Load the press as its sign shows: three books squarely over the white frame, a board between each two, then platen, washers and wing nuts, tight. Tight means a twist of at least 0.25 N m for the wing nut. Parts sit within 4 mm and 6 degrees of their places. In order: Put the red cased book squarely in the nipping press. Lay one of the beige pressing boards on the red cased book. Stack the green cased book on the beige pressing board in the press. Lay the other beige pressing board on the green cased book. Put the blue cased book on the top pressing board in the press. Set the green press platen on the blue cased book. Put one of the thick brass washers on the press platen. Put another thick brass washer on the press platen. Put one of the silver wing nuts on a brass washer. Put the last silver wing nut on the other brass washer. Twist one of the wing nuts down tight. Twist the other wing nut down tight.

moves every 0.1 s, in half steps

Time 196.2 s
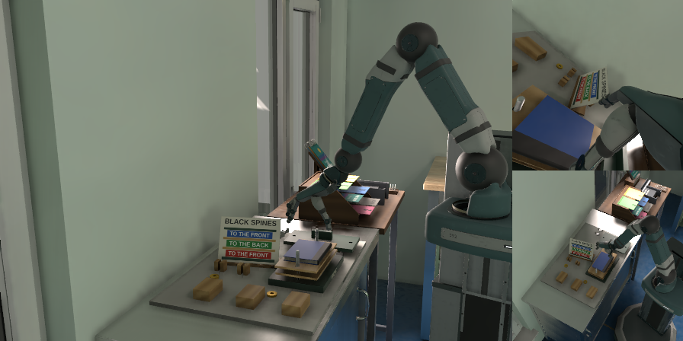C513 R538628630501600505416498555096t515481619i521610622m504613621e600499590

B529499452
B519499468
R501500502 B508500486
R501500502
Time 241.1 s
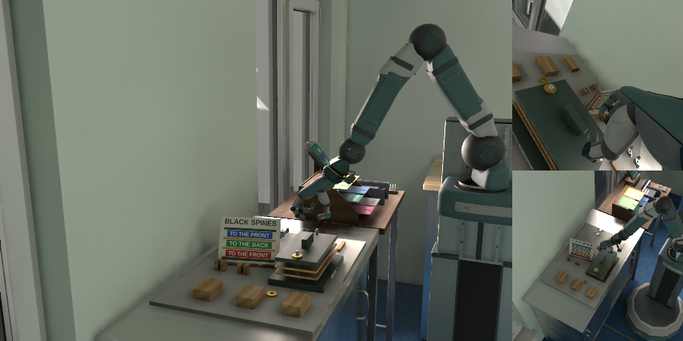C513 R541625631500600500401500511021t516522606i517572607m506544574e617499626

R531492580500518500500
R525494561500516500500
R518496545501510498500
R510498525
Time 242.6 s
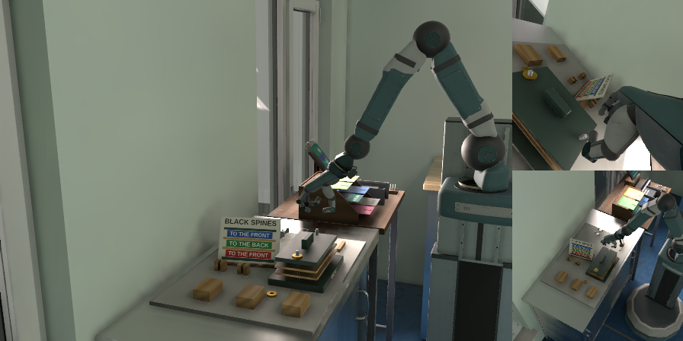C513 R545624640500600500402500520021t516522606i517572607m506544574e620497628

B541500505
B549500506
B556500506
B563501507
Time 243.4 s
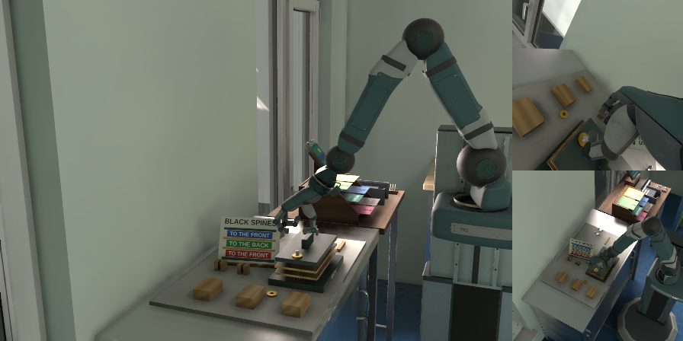C513 R526624591500600500401500517021t516522606i517572607m506544574e601497582

B569500507
B566501508
B561501508
B554500505
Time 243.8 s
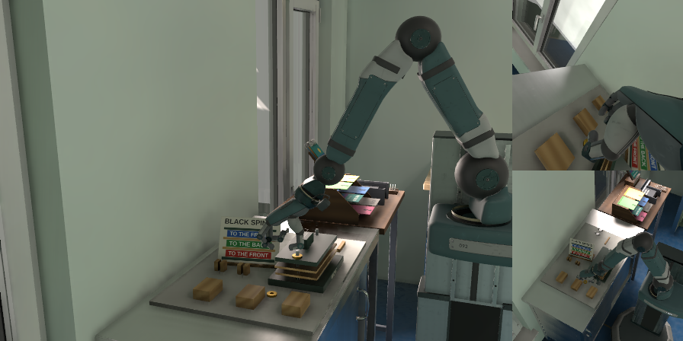C513 R515624563500600500401500514021t516522606i517572607m506544574e591497556

B545500503
B536500503
B527500504
B516500502
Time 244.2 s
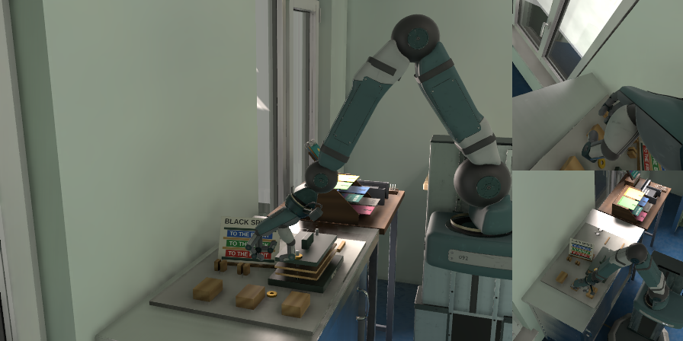C513 R510624547500600500401500514021t516522606i517572607m506544574e585497540

hold
hold
hold
hold
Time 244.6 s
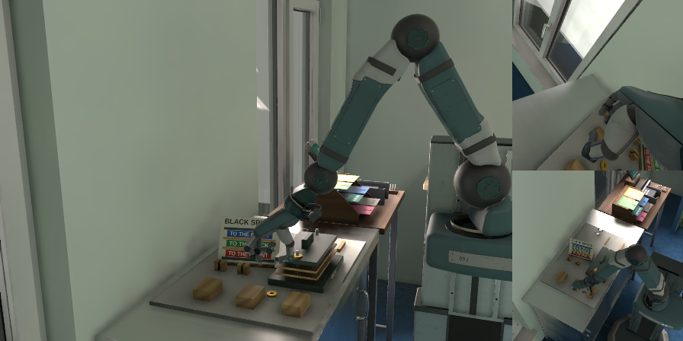C513 R509624546500600500401500513021t516522606i517572607m506544574e585497539

hold
hold
hold
hold
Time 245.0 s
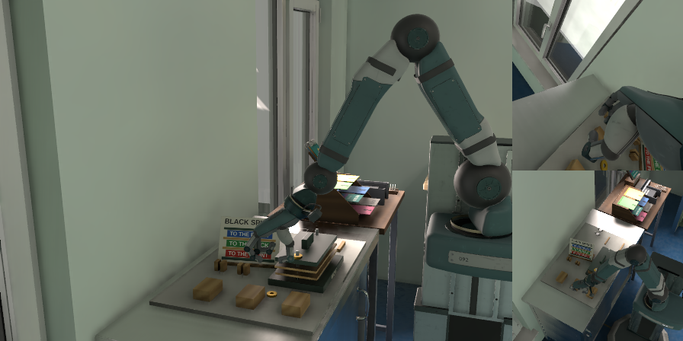C513 R509624546500600500401500513021t516522606i517572607m506544574e585497539

hold
hold
hold
E494500
E474500
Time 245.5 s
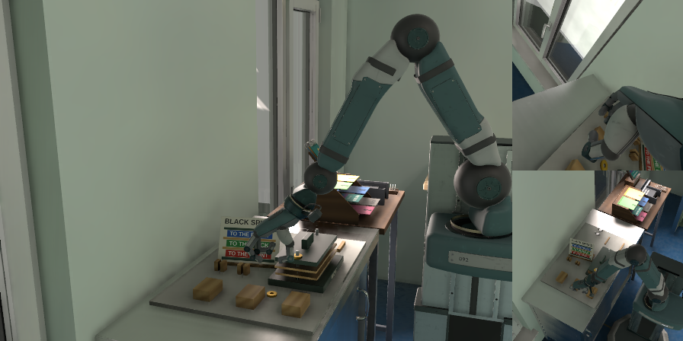C513 R509624545500600500401500513021t516522606i517572607m506544574e585497539

E443500
E409500
E379500
E356500
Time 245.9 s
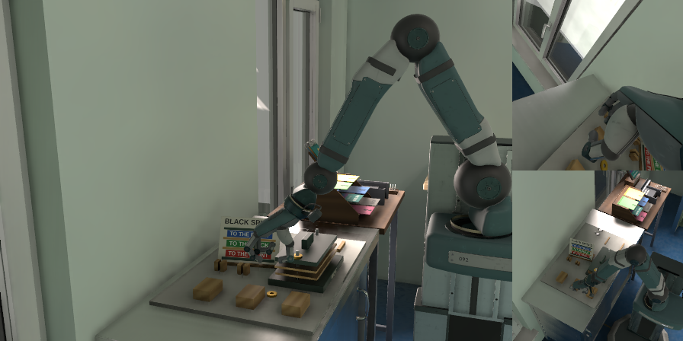C513 R509624545500600500401500513021t516522606i517572607m506544574e585497539

E343500
E343500
E353500
E374500
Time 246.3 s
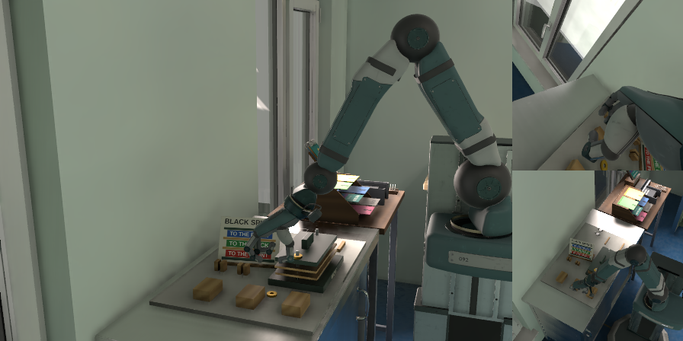C513 R509624545500600500401500513021t516522606i517572607m506544574e585497539

E404500
E441500
hold
hold
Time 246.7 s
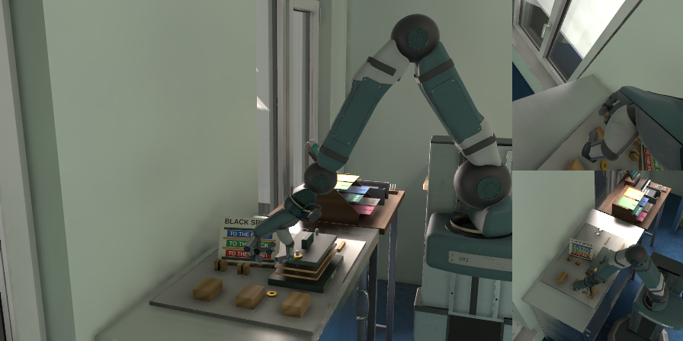C513 R509624545500600500401500513021t516522606i517572607m506544574e585497539

hold
hold
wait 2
R500510517500504500500
R502524536500508500500
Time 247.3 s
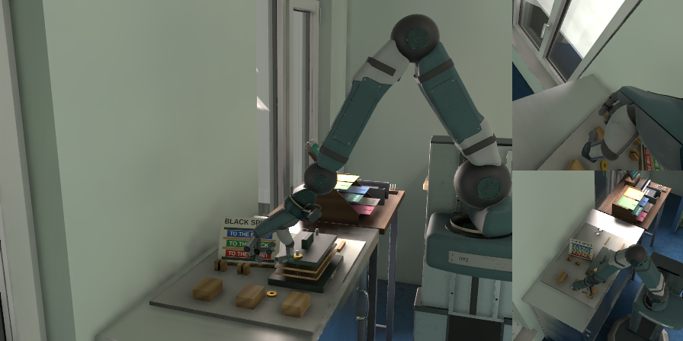C513 R509625546500600500401500514021t516522606i517572607m506544574e584497539

R502538559500514500500
R501548574500518500500
R502556589500522500500
R504560595500522500500
